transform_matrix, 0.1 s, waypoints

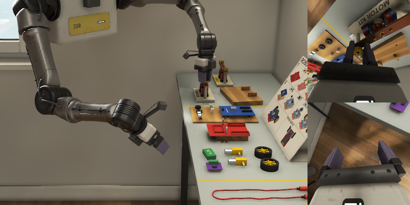R 596 -153 905, 6 66 -74, 99 -15 -5, 94. L 327 458 927, 0 0 -100, 1 100 0, 24. Base. Camera 1554 -1152 1557, -65 68 -35, 72 69 0
right matrix: 0.145 0.988 0.061 0.596 0.732 -0.149 0.665 -0.153 0.665 -0.052 -0.745 0.905; gripper: 0.094
left matrix: -1.000 0.006 -0.002 0.327 0.006 1.000 -0.002 0.458 0.002 -0.002 -1.000 0.927; gripper: 0.024
base: 0.000 0.000 0.000

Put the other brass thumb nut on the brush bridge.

left matrix: -1.000 0.015 -0.005 0.326 0.015 1.000 0.005 0.459 0.006 0.005 -1.000 0.924; gripper: 0.000
base: 0.000 0.000 -0.001
